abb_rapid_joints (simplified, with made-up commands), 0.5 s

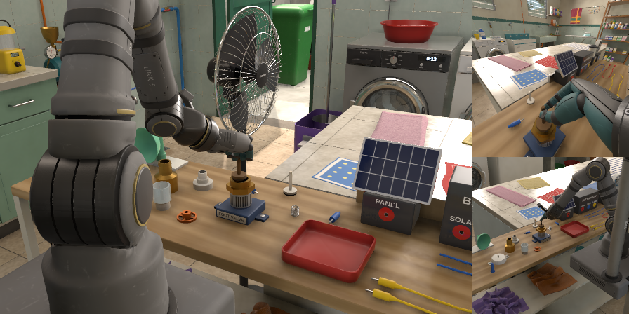R joints -26 20 0 128 81 -40 16, 508 92 134, 63 25 -74, 37 -93 0, 0, tips 13 29 105, 14 45 106, 5 37 57. Torso joints 575. Base. Camera -226 -348 494, 79 48 -39, 51 -86 -2
MoveAbsJ [-25.8,20.0,0.4,127.9,81.1,-40.5,16.2], v10, fine, tool0;
g_MoveTo 0.0;
Set_thumb [12.7,29.2,104.5];
Set_index [13.7,44.7,105.9];
Set_middle [5.1,36.7,57.3];
Set_torso [574.7];
Set_base [0.0,0.0,0.0];

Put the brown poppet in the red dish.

MoveAbsJ [-21.9,12.3,-2.6,135.2,80.3,-39.0,15.9], v150, fine, tool0;
Set_thumb [13.0,36.3,102.6];
Set_index [14.6,37.3,103.5];
Set_middle [5.1,36.7,54.3];
Set_base [0.1,-0.2,0.0];
